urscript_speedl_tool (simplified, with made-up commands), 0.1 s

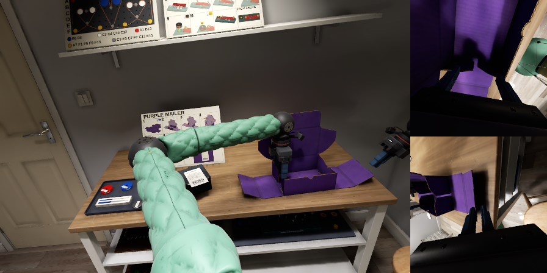R 643 611 796, -60 80 9, 80 57 20, 13. L 248 584 784, 0 100 -1, 3 -1 -100, 82. Base. Camera 675, -5 45 89, 99 11 0

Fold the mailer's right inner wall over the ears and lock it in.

right: speedl(in_tool([-0.010, 0.038, 0.085, 0.10, 0.04, 0.07]), a=5)
right: rq_move(226)
left: speedl(in_tool([0.000, 0.000, 0.000, 0.00, 0.00, 0.00]), a=5)
left: rq_move(66)
set_base([0.000, 0.000, 0.00])
